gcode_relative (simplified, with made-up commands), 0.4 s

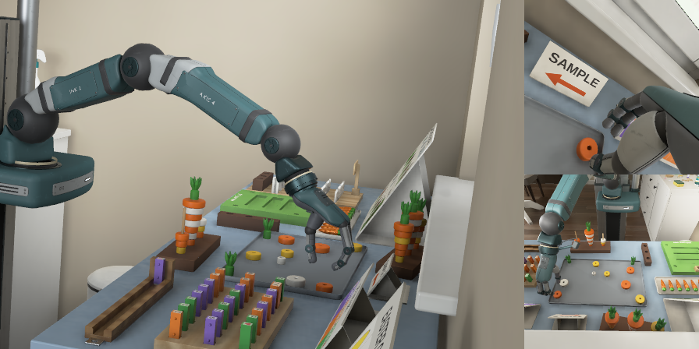R 792 -202 68, 0 0 -100, 96 -29 0, 37, tips 15 21 125, 24 73 125, 6 73 125. Base. Camera 1016 -1806 515, -22 96 -18, 97 24 10

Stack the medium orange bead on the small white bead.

G91 G1 X1.3 Y0.8 Z-36.1 A0.0 B0.0 C0.0 S37.0
